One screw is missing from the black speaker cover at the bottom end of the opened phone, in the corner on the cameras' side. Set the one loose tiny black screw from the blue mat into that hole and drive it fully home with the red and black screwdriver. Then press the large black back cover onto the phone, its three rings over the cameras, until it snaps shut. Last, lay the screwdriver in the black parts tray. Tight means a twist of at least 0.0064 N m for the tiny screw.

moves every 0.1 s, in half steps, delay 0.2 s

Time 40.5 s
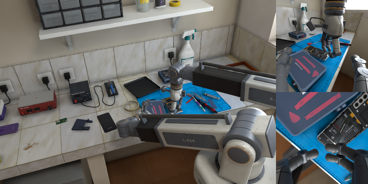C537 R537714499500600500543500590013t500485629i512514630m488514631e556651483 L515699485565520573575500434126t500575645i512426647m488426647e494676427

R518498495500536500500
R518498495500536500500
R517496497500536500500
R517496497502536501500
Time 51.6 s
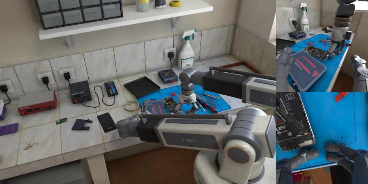C537 R550723499500600500599500511013t500485630i512515630m488515630e568658482 L515699485565520573575500434126t500575645i512426647m488426647e494676427

Rt500499500
hold
hold
hold
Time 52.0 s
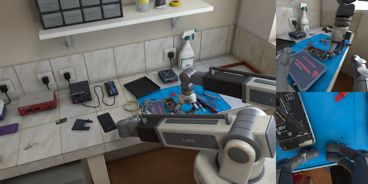C537 R550723499500600500599500511013t500485629i512515631m488515630e568658482 L515699485565520573575500434126t500575645i512426647m488426647e494676427

hold
hold
hold
Ri500499500
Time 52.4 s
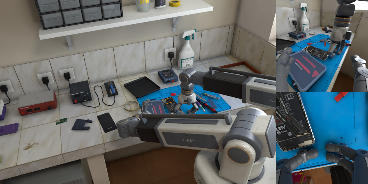C537 R550723499500600500599500511014t500484629i512515631m488515630e568658482 L515699485565520573575500434126t500575645i512426647m488426647e494676427

hold
hold
hold
hold
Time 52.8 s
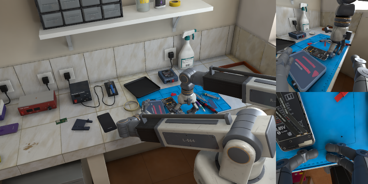C537 R550723499500600500599500511013t500484629i512514631m488515630e568658482 L515699485565520573575500434126t500575645i512426647m488426647e494676427

Rt500501500
hold
hold
hold
